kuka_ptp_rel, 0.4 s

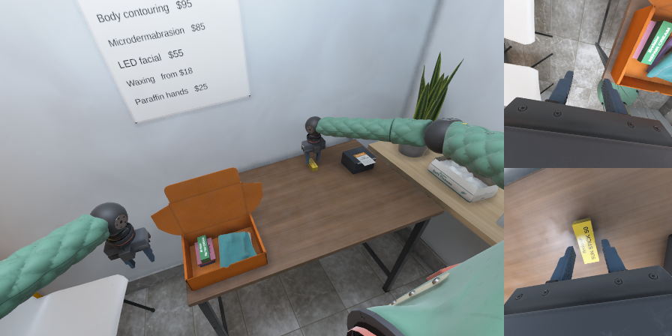R joints 64 37 -78 65 73 -78 37, 939 -345 44, 0 0 -100, -16 -99 0, 46. L joints 100 77 -120 116 83 -71 34, 622 493 196, 0 0 -100, -9 -100 0, 50. Torso joints 816. Base. Camera 100 245 856, 74 -22 -64, -37 -92 -12

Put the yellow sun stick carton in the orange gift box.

R: PTP_REL {A1 0.24, A2 -2.04, A3 0.53, A4 -4.44, A5 0.19, A6 0.63, A7 -2.55}
